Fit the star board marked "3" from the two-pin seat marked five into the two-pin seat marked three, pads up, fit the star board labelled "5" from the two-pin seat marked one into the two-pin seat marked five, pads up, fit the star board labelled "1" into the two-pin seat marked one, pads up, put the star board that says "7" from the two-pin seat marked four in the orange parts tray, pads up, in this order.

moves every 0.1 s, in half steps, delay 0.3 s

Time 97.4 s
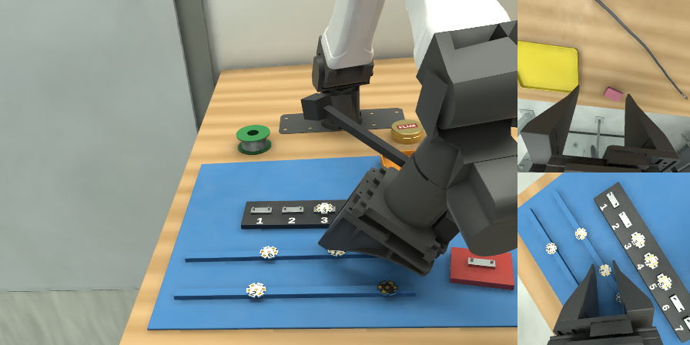C531 R507597378452584524544499590029 L662576363500600500600500492075

hold
R503508498500500500497
R505514497499500498497
R505516497
R503516498
R503516498
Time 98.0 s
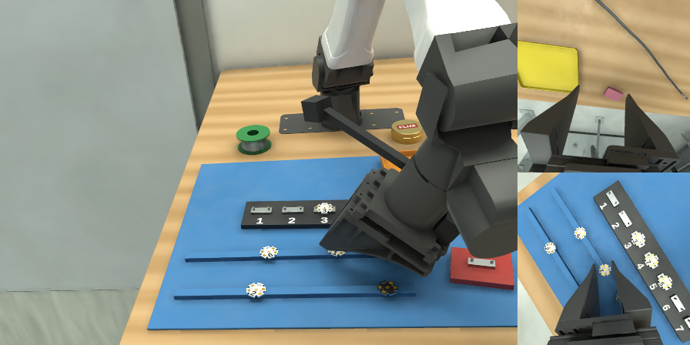C531 R507598378452584525544499590026 L662576363500600500600500492075

R504514500
hold
hold
hold
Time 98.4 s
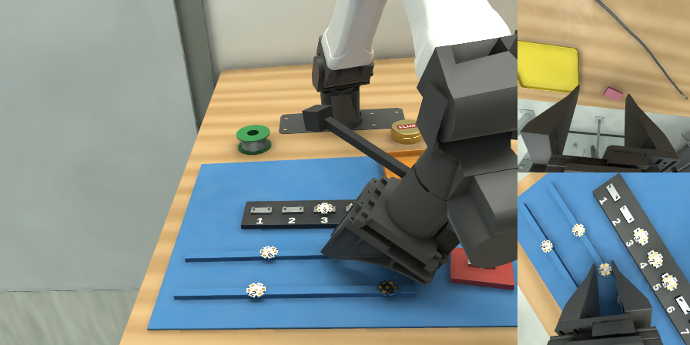C531 R507600378452584524544499590026 L662576363500600500600500492075

R503504501500500500497
hold
hold
hold
hold
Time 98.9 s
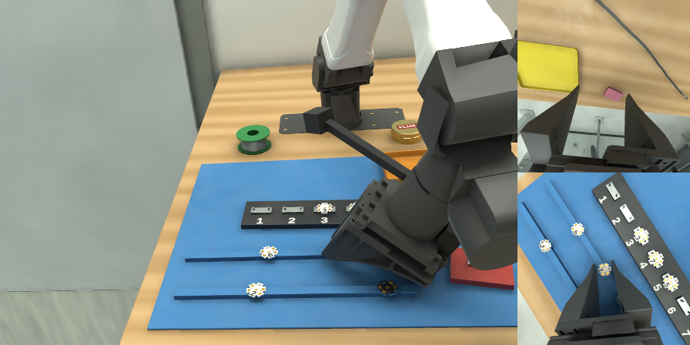C531 R507601378452584524544499590026 L662576363500600500600500492075

hold
R502504499498502501497
hold
R501502502500500500500
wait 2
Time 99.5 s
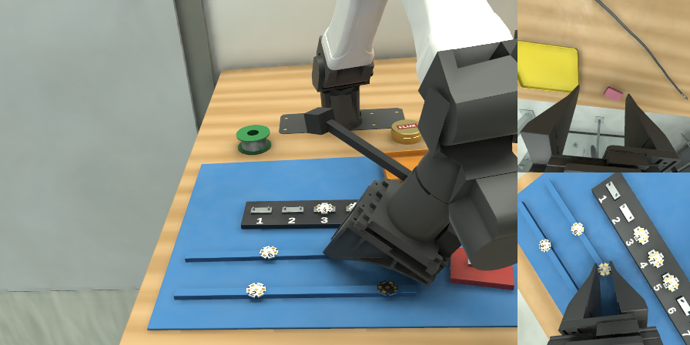C531 R507601378452584524544499590020 L662576363500600500600500492075

R503504501
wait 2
R503502501499502498497
hold
R503502501501502497497
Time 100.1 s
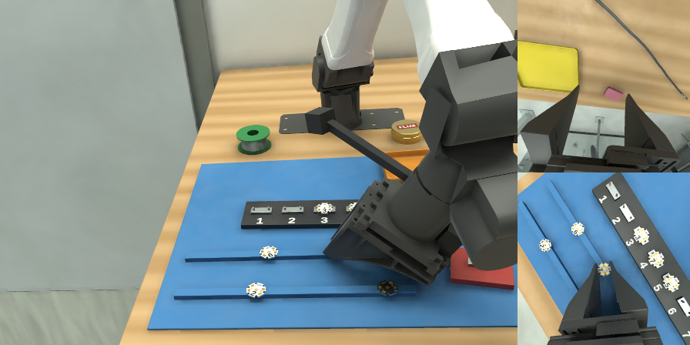C531 R507601378451584524544500590020 L662576363500600500600500492075

hold
hold
R501502502500500500500
hold
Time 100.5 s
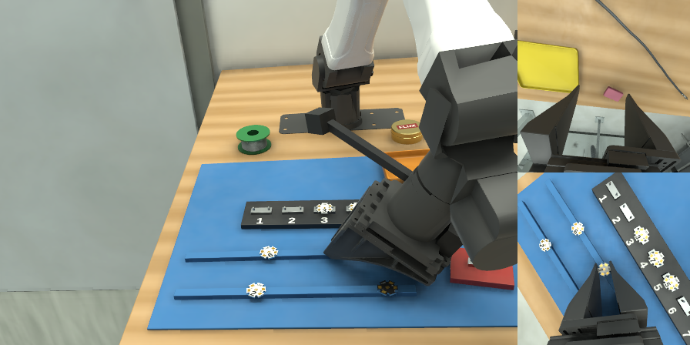C531 R507601377452584524544500590020 L662576363500600500600500492075

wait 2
R503486501
R499468503
R484460516500492500500
R466464533502480499500
R444474552504470500500
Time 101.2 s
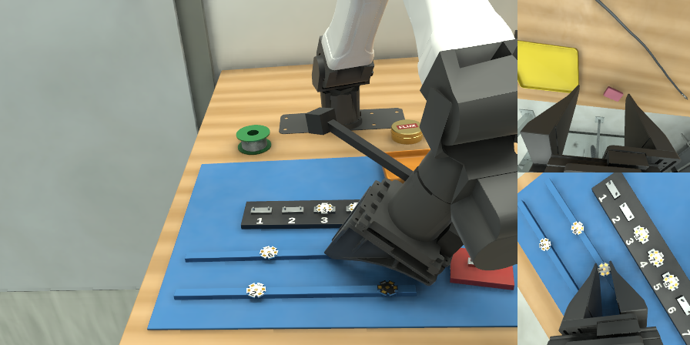C531 R508600377452584524544500590020 L662576363500600500600500492075

R432484563504466500500
R424492570505464502500
R423498568505464502500
R437506556505472502500
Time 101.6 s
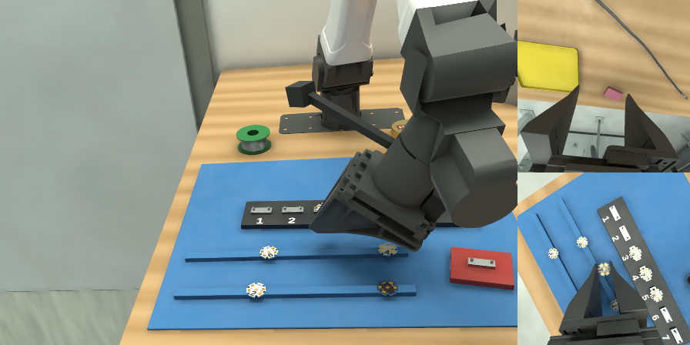C531 R502594383450584520535498594020 L662576363500600500600500492075

R458514539504480500500
R478518522
R491518509
R498512501501498502500
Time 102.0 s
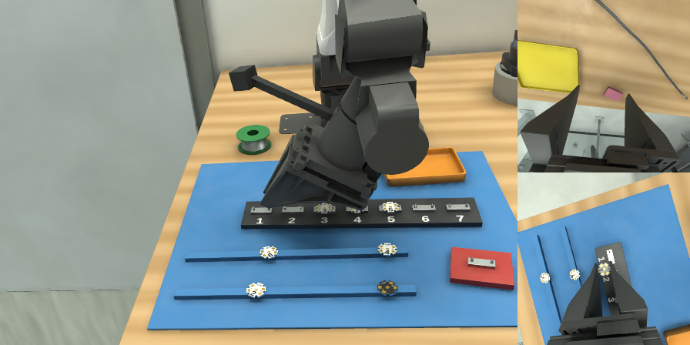C531 R489594395446584512514495599020 L662576363500600500600500492075

hold
hold
hold
R500502500
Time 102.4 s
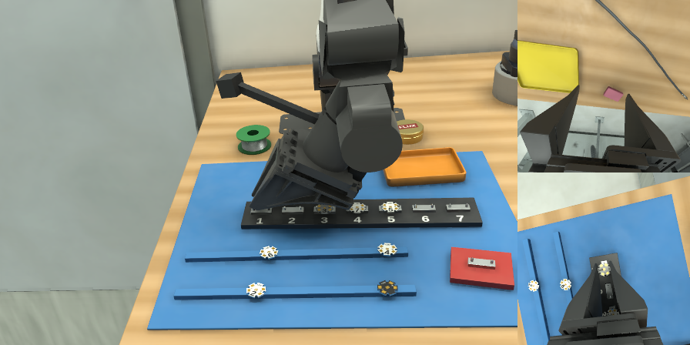C531 R486597397446584510510494599020 L662576363500600500600500492075

R500506500503498501500
hold
hold
hold
R499502498
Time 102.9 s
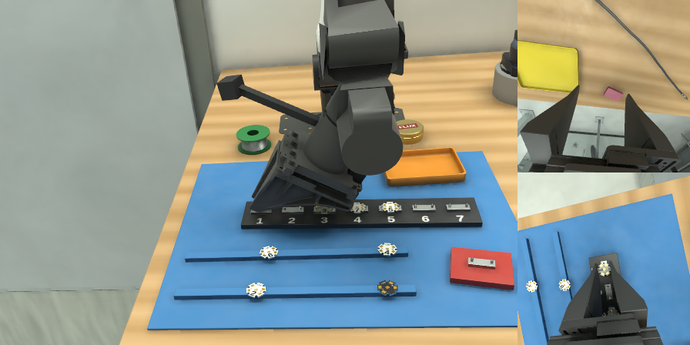C531 R486597397446584511510493599020 L662576363500600500600500492075

R499506498
R498506501
R498508501503500501500
R500508500
R500510500503500501500
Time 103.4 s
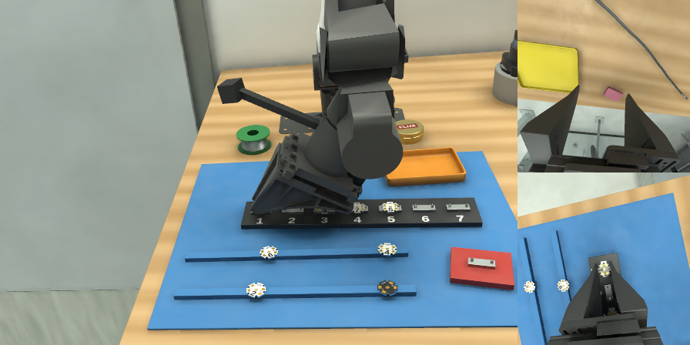C531 R486598397446583511509493599020 L662576363500600500600500492075

R500508500
hold
hold
R502506499501500497510
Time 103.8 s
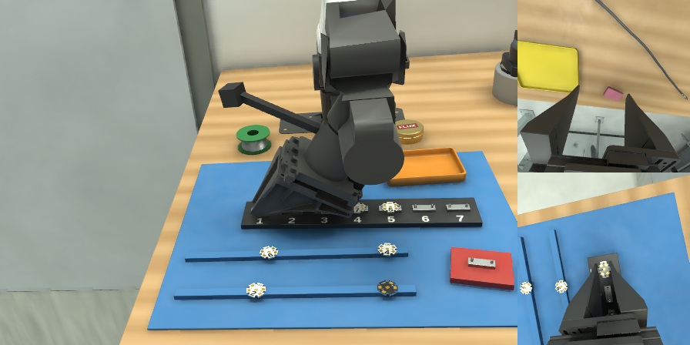C531 R486599398445583512510492599020 L662576363500600500600500492075

hold
hold
hold
R503502496
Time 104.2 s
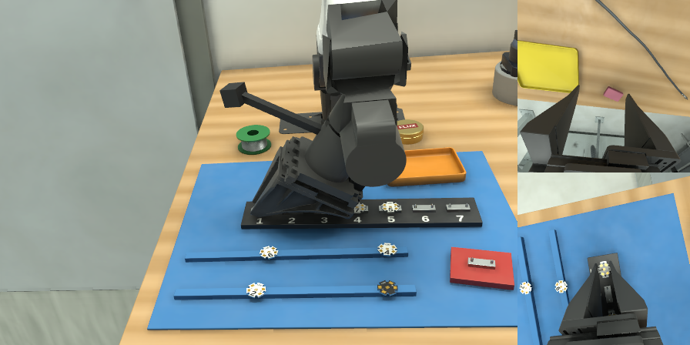C531 R486599398444582513510491599029 L662576363500600500600500492075

R503488496497498499500
R516476496495498498500
R543470495494500497500
R570478493494502494500
R589492492494502494500
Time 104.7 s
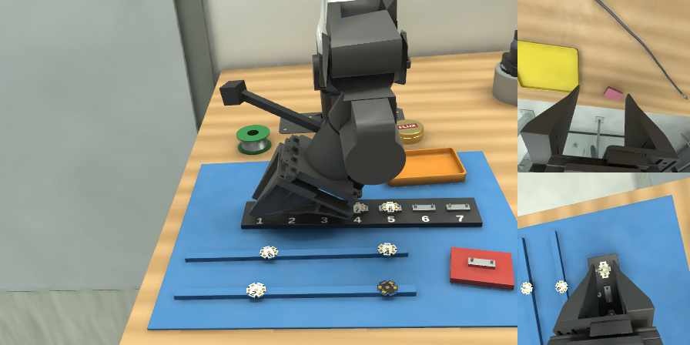C531 R486598398444582512509492599030 L662576363500600500600500492075

R595500490495502496500
R600502490495502496500
R588502490495500496500
R568506490495500496500
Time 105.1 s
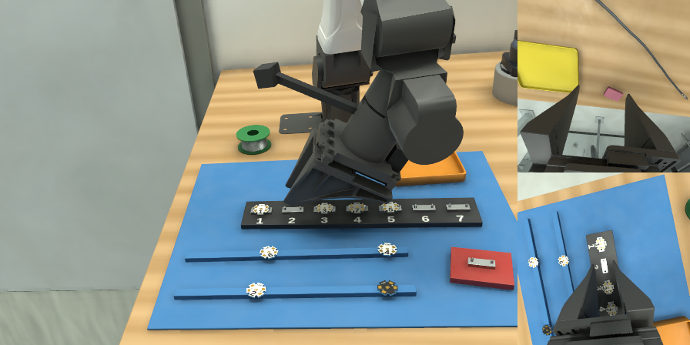C531 R499594396447584509509495599030 L662576363500600500600500492075

R543508495496502497500
R521506497
hold
R503500501500500500500
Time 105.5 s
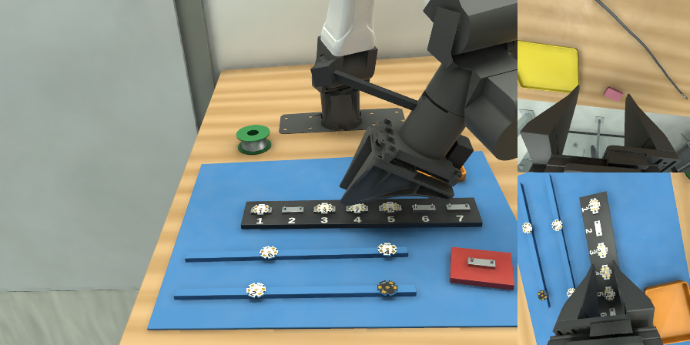C531 R513595394449586506509498600030 L662576363500600500600500492075

hold
R499506503
R496516505500504500500
R495522503
R497520499
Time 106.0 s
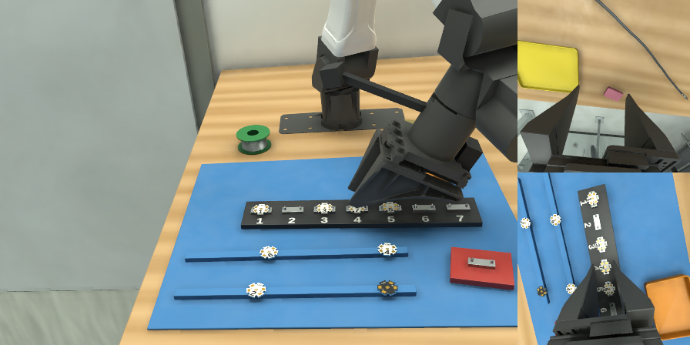C531 R515596394449586505509499600030 L662576363500600500600500492075

R499512498
hold
R500504500
hold
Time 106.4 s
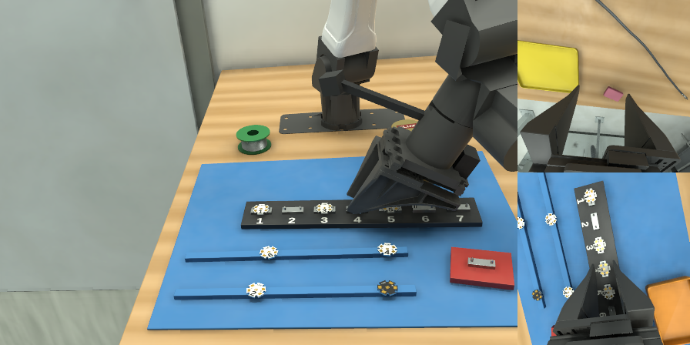C531 R515598394449586506511499599030 L662576363500600500600500492075

hold
R500502500500500500488
hold
hold
hold
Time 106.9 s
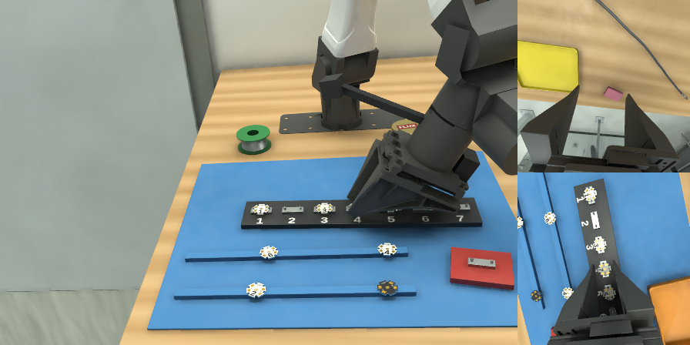C531 R515599394449586506511499599030 L662576363500600500600500492075

hold
R500502500500502500497
hold
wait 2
R500490500
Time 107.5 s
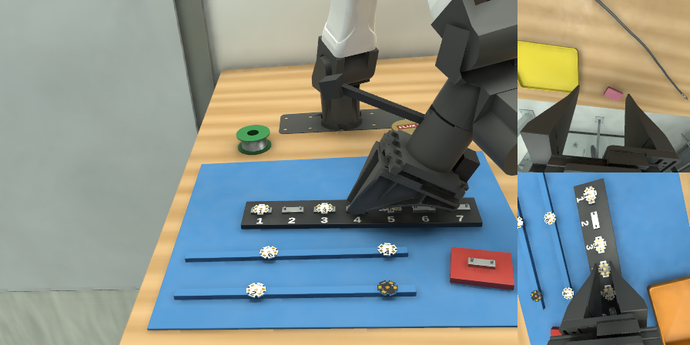C531 R515599394449586506511499599020 L662576363500600500600500492075

R504478503
R518470520497500499500
R535472542
R553484562
R566496573
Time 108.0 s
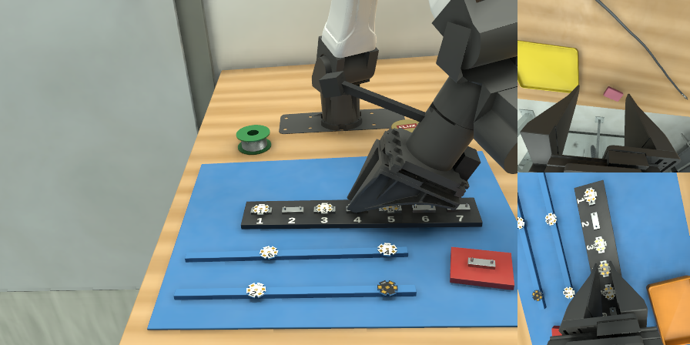C531 R515598394449586506511499599019 L662576363500600500600500492075

R571500578500500500500
R571500575498500501500
R556508560
R539518542
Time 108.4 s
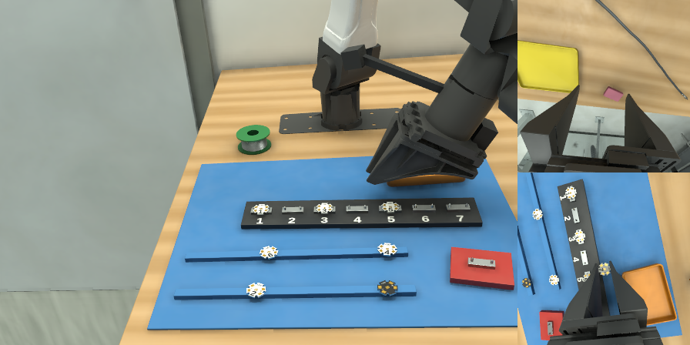C531 R524594403449586505511501599019 L662576363500600500600500492075

R520518523
hold
hold
R501502502
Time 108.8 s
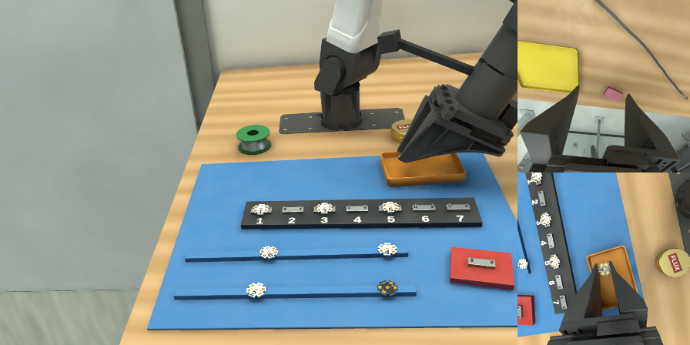C531 R534596415449586504510502599019 L662576363500600500600500492075

hold
R501510502499500498500
R503518501
R503522501
R503520501499502498500
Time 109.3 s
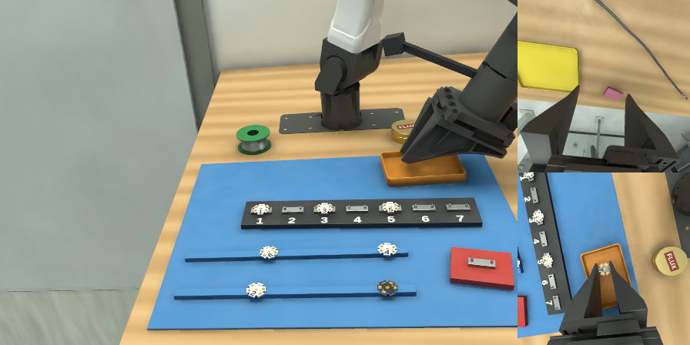C531 R535597416449586504510501599019 L662576363500600500600500492075

R503514501
hold
hold
R501502502500500500510
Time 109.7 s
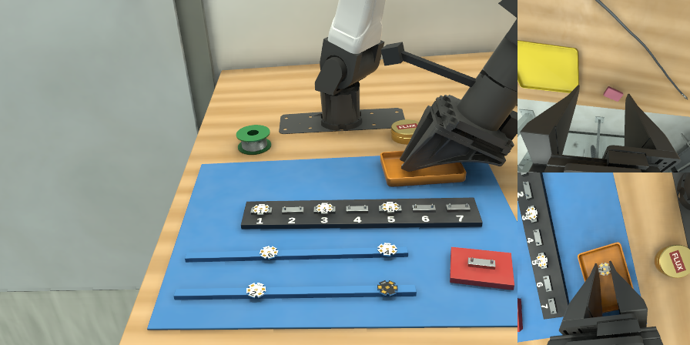C531 R535600416449586503510502599019 L662576363500600500600500492075

hold
hold
hold
R503502501
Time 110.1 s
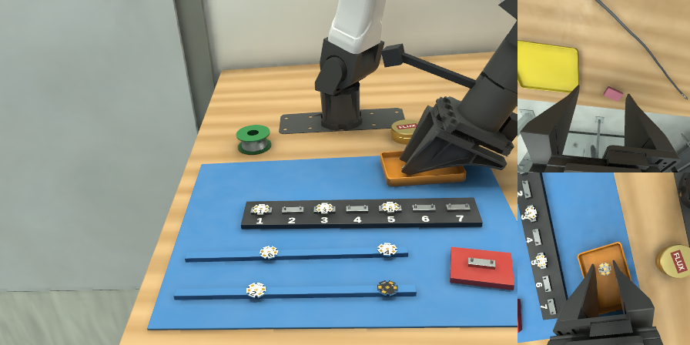C531 R535601416449586503510502599029 L662576363500600500600500492075

R504490503499502498500
R502470503
R502432503
R503402505500500500500
R500392504
R497406504
